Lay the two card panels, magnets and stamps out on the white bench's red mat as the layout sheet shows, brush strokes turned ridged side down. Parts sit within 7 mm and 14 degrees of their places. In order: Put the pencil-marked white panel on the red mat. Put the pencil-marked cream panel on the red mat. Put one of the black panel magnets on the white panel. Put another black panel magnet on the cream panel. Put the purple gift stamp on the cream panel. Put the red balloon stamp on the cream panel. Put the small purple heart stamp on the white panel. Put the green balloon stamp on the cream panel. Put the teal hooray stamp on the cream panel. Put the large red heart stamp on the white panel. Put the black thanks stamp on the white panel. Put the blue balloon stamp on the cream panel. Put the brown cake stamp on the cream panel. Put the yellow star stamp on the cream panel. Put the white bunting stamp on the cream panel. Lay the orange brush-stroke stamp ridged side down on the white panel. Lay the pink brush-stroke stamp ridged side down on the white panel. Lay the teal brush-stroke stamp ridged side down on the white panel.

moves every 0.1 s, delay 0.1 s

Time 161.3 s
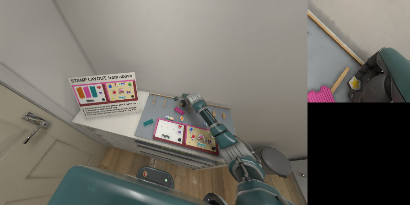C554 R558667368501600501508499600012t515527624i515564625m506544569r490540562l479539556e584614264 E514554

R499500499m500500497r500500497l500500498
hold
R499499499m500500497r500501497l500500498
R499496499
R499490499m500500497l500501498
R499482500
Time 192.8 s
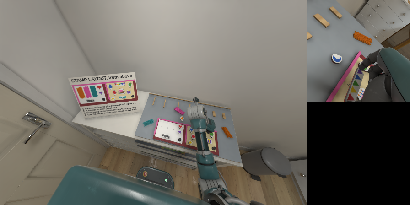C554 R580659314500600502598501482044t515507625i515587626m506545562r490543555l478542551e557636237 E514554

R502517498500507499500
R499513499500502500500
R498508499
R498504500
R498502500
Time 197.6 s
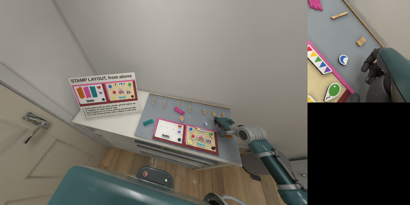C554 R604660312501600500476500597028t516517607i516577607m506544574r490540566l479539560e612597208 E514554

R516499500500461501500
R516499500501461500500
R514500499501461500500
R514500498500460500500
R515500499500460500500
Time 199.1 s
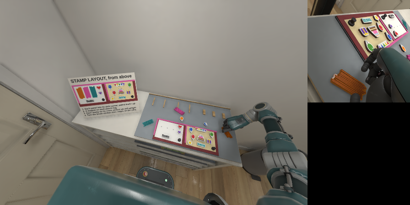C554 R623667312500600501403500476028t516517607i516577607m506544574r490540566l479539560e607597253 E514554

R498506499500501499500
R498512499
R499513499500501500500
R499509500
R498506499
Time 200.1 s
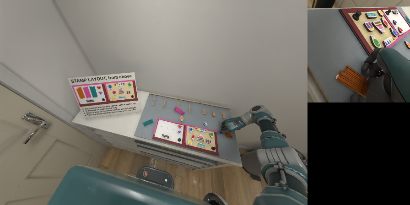C554 R623673312500600501403500477028t516517607i516577607m506544574r490540566l479539560e605598257 E514554

Ri500500501
R498501499
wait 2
Rt501505500i500495501
Rt501511500i501489501
R499500499t501512500i501488501
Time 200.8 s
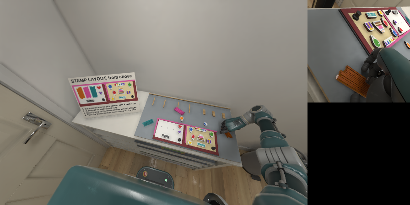C554 R623673312500600501403500477025t516519606i516575607m506544574r490540566l479539560e604598258 E514554

Rt500500499i500499500m500500499l500500499
Rt500500499i500500499m500500497r500500497l501500497
hold
Rt500503499i500497499m500500497r500500497l501501497
Rm500500497r500500497l500500497
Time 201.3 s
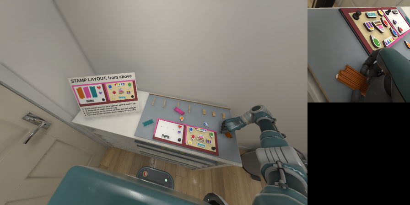C554 R623673312500600500403500477017t517524606i517570607m506544572r490540563l479539557e604598257 E514554

R498497498t501503500i501497500m500500497r500500497l500500498
R498494498m500500497r500500497l500500498
R498491499m500500497r500501498l500501498
R498489499t500504499i500496499m500500497
R498487499m500500497r500501499
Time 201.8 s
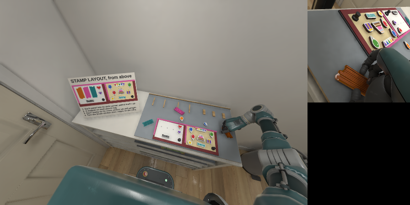C554 R623671312500600501403501477017t517525607i518569607m506544567r490540559l479540553e605598255 E514554

R498487498m500501498r499501499l500501499
R498491498
Rr500501499
Rr500501499
hold
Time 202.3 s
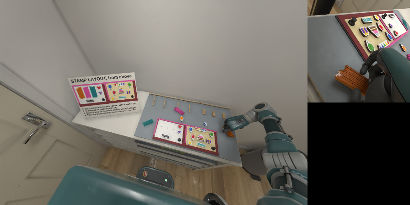C554 R623667312500600501403500477017t517525607i517569607m506545564r490542558l478541552e607597253 E514554

hold
hold
R498498499
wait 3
R487487497500502500500
R473475494500504500500
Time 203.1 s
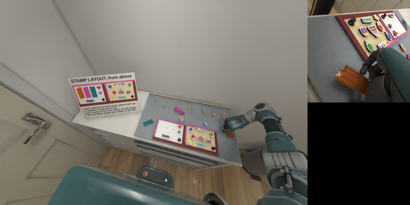C554 R623666312500600500403500477017t517525607i517569607m506545564r490542558l478541552e608598251 E514554

R456475490500506500500e512504460
R444483488500508500500
R436490487500510501500
R434492487500511501500
R432495487500511501500
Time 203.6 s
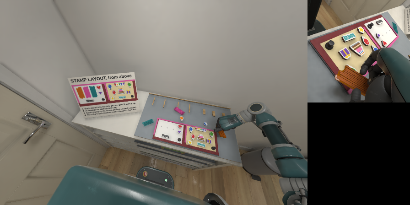C554 R598657307501600501400501491017t517525607i517569607m506545564r490542558l478541552e611600231 E514554

R432497487500510501500
R433500487500510501500
R433501487500510501500
R433503487500510501500
R433505487500510501500
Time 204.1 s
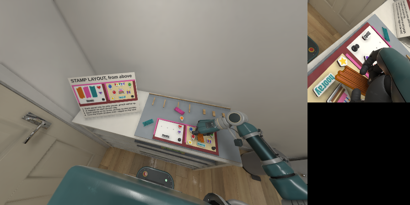C554 R564656301501600501400501509017t517525607i517569607m506545564r490542558l478541552e608606223 E514554

R435508487500510501500
R439511488501510501500
R451518490501508500500
R465523493501505500500
R482522497
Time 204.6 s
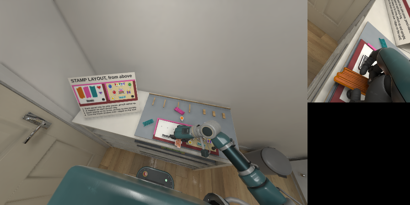C554 R533664296501600501403500526017t517525607i517569607m506545564r490542558l478541552e598617221 E514554

R493518498500501501500
R499511499
R499507499500500500500
hold
hold
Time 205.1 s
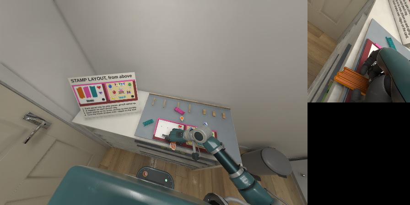C554 R531670295500600501404500527017t517525607i517569607m506545564r490542558l478541552e596618220 E514554

R499500499
hold
Rt500503499i501497499
Rt500501500i500499500
Rt500499500i500501500
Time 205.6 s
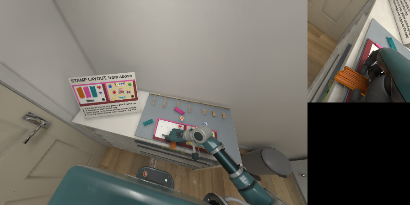C554 R531670295500600501404500527017t517525607i517569607m506545564r490542558l478541552e596618220 E514554

Rt500498500
Rt500497500i500503500
Rt499495500i499506500m500499503r500500502l500500502
Rt499495500m500499505r500499504l501498503
Rm500500506l501498503
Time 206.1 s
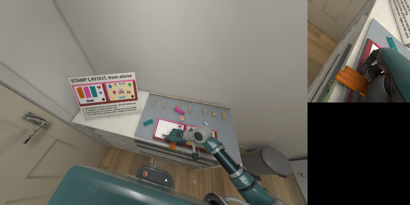C554 R531670295500600501404500527024t516520607i516575607m506544567r490541560l478541554e596618220 E514554

Rm500500506l500499502
R499497500r500500502l500500502
R499493500m500500503r500500502l500500502
R499489499r500500502
R499487499500501500500m500500501r500500502l500500502
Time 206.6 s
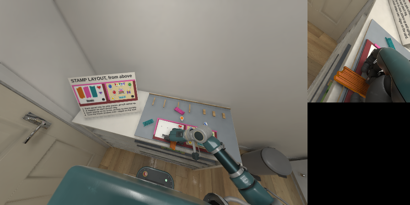C554 R531667295500600501404500527026t516518607i516575607m506544574r490541563l478539557e596618220 E514554

R499491498501508502500r500500502
R499496496502516505500r500500502l500500502
R499499493504526509500e494498456
R499499491506532511500r500499501l501500501e486498444
R499500491507530509500
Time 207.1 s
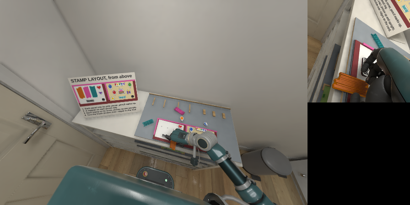C554 R531665293488599510423485561026t516518607i516576607m506544574r490540566l479539560e594617205 E514554

R498501493507525506500
R498501496506522505500
R498501496506521505500
R498500495507520504500
R498501494507520503500
